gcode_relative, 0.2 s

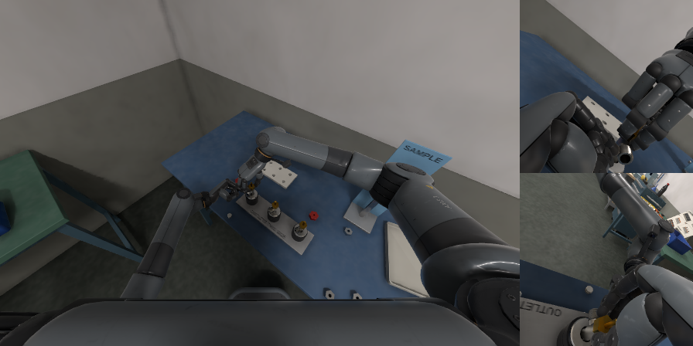R 509 32 119, 0 -1 -100, -47 88 -1, 18, tips 17 28 123, 25 62 124, 6 64 124, -13 40 63. L 502 67 85, -13 -96 -26, -99 13 0, 0, tips 23 -44 81, 24 -48 124, 6 -44 75, -13 -40 67. Base. Head 0 52. Camera 126 -2 695, 62 0 -79, 0 -100 0

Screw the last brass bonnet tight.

T1 G91 G1 X-0.8 Y-0.3 Z-0.9 A0.0 B0.2 C-22.3 S3.2
T1 M100 (ring) 0.0 0.0 -1.4
